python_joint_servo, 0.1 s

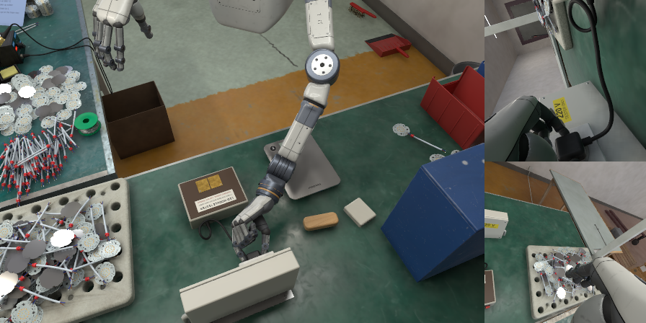R joints 103 35 -75 107 71 -96 68, 467 -77 446, 0 0 -100, 100 0 0, 96, tips 15 -12 123, 21 106 124, 4 106 125, -13 107 122, -28 104 102. L joints 51 28 -87 36 -82 -22 93, 665 284 102, 77 52 -39, -58 81 -6, 18, tips 15 -24 123, 15 -69 126, 6 -45 63, -10 -43 56, -22 -42 51. Torso joints 614. Camera 953 409 903, -53 -26 -80, -41 91 -3
right.servo_j([1.795, 0.617, -1.310, 1.872, 1.246, -1.676, 1.194])
right.gripper.move(0.096)
right.move_thumb(0.015, -0.012, 0.123)
right.move_index(0.021, 0.106, 0.124)
right.move_middle(0.004, 0.106, 0.125)
right.move_ring(-0.013, 0.107, 0.122)
right.move_little(-0.028, 0.104, 0.102)
left.servo_j([0.890, 0.482, -1.526, 0.635, -1.438, -0.383, 1.628])
left.gripper.move(0.018)
left.move_thumb(0.015, -0.024, 0.123)
left.move_index(0.015, -0.069, 0.126)
left.move_middle(0.006, -0.045, 0.063)
left.move_ring(-0.010, -0.043, 0.056)
left.move_little(-0.022, -0.042, 0.051)
torso.move(0.614)

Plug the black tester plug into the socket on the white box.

right.servo_j([1.795, 0.618, -1.310, 1.873, 1.246, -1.676, 1.195])
left.servo_j([0.868, 0.516, -1.490, 0.719, -1.367, -0.389, 1.514])
left.gripper.move(0.025)
left.move_thumb(0.015, -0.016, 0.124)
left.move_index(0.015, -0.076, 0.126)
left.move_middle(0.006, -0.044, 0.065)
left.move_ring(-0.010, -0.043, 0.057)
left.move_little(-0.021, -0.041, 0.052)
